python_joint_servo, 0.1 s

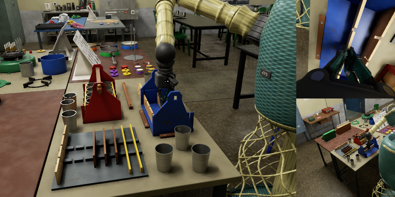R joints 120 46 47 131 93 62 -14, 548 -175 869, 0 -1 -100, 100 0 0, 5. Torso joints 608. Base. Camera 809 784 1337, -17 -90 -41, -98 20 -1
arm.servo_j([2.095, 0.800, 0.825, 2.283, 1.630, 1.088, -0.239])
arm.gripper.move(0.005)
torso.move(0.608)
base.move(0.000, 0.000, 0.000)

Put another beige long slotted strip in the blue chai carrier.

arm.servo_j([2.084, 0.801, 0.817, 2.282, 1.612, 1.076, -0.235])
arm.gripper.move(0.000)
